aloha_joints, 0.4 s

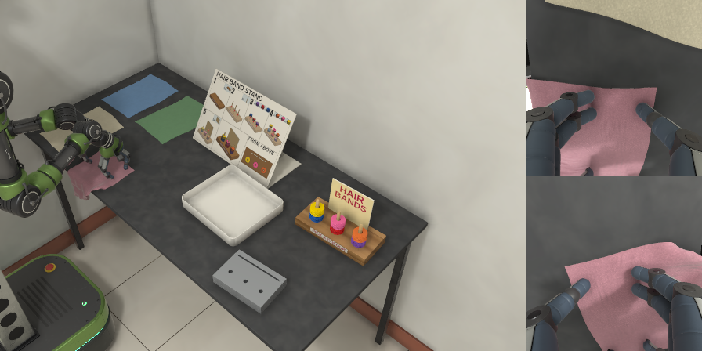R joints -20 -10 107 -17 -62 -152, 447 -120 802, -2 0 -100, -100 9 2, 50, tips 0 -39 146, 12 29 146, -12 28 146. L joints -35 -4 100 -25 -66 -138, 442 20 800, -2 0 -100, 100 5 -2, 49, tips 0 36 147, 12 -32 147, -12 -29 146. Torso joints 658. Base. Camera -278 -1570 2214, 53 50 -69, 69 -73 0
[-0.606, -0.063, 1.749, -0.434, -1.155, -2.412, 0.39, 0.000, 0.036, 0.147, 0.012, -0.032, 0.147, -0.012, -0.029, 0.146, -0.343, -0.171, 1.860, -0.302, -1.076, -2.649, 0.40, 0.000, -0.039, 0.146, 0.012, 0.029, 0.146, -0.012, 0.028, 0.146, 0.658, 0.000, 0.000, 0.000]

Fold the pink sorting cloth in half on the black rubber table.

[-0.584, -0.034, 1.716, -0.402, -1.169, -2.444, 0.37, 0.000, 0.033, 0.146, 0.012, -0.032, 0.147, -0.012, -0.031, 0.146, -0.328, -0.139, 1.827, -0.282, -1.089, -2.669, 0.36, 0.000, -0.032, 0.146, 0.012, 0.031, 0.147, -0.012, 0.031, 0.146, 0.658, 0.000, 0.000, 0.000]
